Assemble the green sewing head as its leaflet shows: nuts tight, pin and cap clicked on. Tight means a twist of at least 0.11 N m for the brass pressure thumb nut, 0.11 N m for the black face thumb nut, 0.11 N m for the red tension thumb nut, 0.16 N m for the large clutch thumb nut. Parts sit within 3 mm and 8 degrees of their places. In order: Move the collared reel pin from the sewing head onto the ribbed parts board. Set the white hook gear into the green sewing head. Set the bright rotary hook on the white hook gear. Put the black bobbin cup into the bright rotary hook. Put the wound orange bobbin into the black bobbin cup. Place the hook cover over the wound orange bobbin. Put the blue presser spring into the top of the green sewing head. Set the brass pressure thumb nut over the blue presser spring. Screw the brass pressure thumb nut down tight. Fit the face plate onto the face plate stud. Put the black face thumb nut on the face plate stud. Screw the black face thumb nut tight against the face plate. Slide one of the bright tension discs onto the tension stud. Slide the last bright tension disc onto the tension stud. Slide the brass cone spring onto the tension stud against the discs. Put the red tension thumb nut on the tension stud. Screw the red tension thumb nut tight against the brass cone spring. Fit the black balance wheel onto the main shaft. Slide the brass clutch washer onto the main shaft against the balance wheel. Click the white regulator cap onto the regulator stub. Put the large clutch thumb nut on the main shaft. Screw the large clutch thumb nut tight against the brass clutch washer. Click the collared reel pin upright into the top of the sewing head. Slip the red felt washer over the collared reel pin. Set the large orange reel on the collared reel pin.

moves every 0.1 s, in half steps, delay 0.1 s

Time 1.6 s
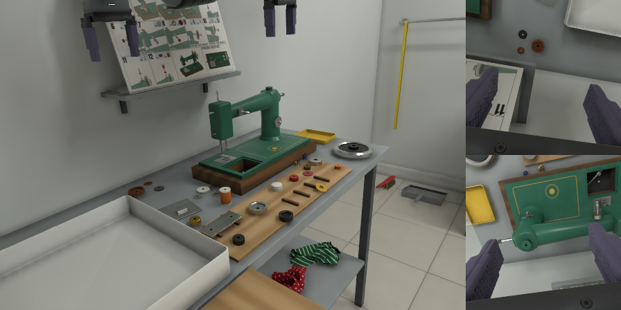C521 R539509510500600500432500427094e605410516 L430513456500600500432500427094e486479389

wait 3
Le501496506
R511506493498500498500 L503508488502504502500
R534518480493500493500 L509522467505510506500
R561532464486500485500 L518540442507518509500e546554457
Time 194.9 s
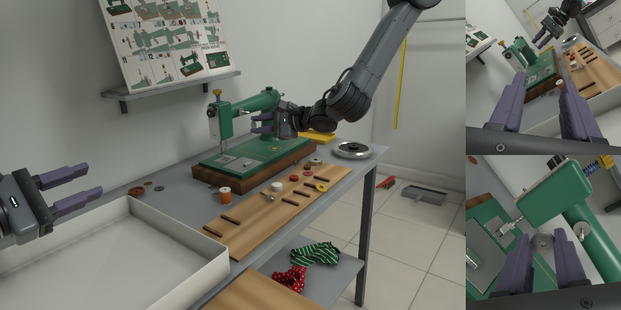C521 R515567480422516560517412545025e605489448 L439556373568500573553569450038e427478324

R530478517513518529500
R514484520510512519500e469510457
R497488528505506507500
R495494523
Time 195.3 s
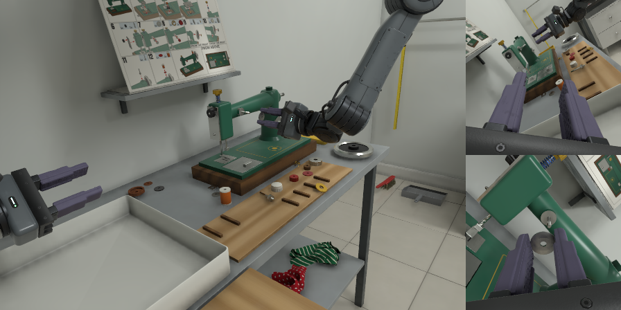C521 R519563484427500568534413537025e599491440 L439556373568500573553569450038e427478324

hold
hold
hold
R484500516
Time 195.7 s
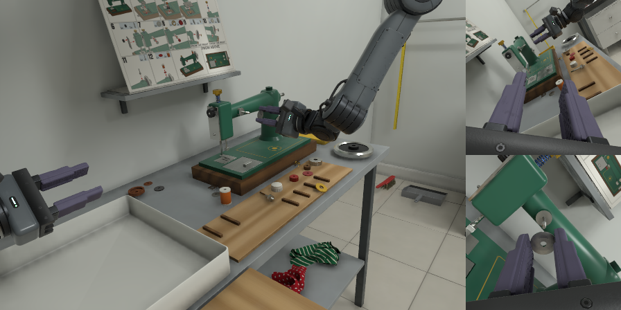C521 R518563486427500568534413536025e599491440 L439556373568500573553569450038e427478324

R469498530
R467498532
R475500525
R482500516
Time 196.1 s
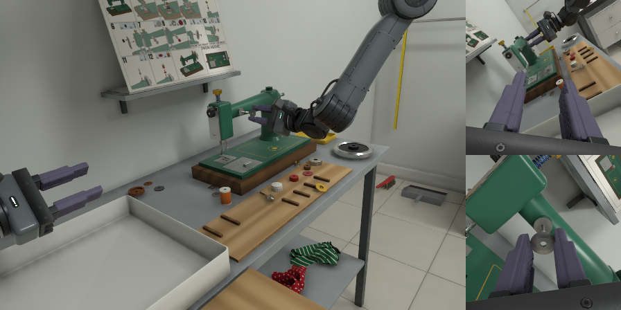C521 R512562492427500568534413536025e597493444 L439556373568500573553569450038e427478324

R485500514500502500500
R493500507
hold
hold
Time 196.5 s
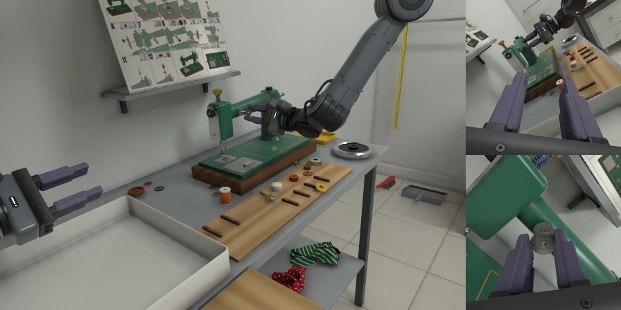C521 R510562494427500569534413536025e596493445 L439556373568500573553569450038e427478324

R500500500
R498500502498498500500
R498500504491494493500
R497498506486488485500
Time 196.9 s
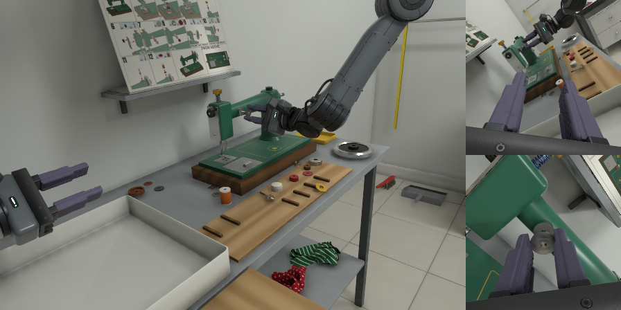C521 R509562494426503567532414539025e598492447 L439556373568500573553569450038e427478324

R495498507488488487500
R491498511495494493500
R487498514502502500500
R486498516507506507500
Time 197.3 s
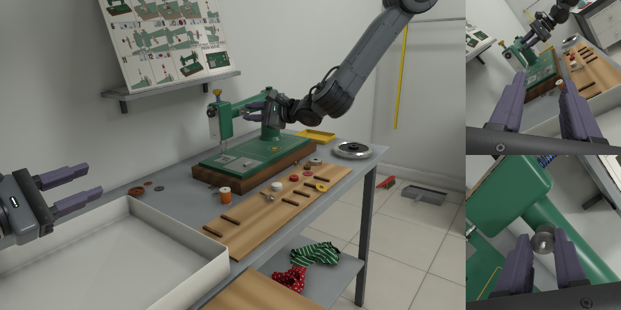C521 R508562496423511563524414545025e603490452 L439556373568500573553569450038e427478324

R484500516512510513500
R485500514512512513500
R491500509507508507500
hold
